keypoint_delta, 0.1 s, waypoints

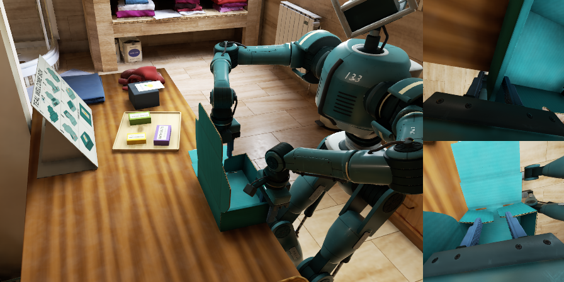R 48 696 967, 2 100 0, 93 -2 37, 52. L 177 742 766, -5 99 10, -34 -11 93, 40. Base. Camera 778, 1 55 83, 100 -3 0

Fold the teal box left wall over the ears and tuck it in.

R500510501502501501510497504 L497511508510507476507495484 B500499500
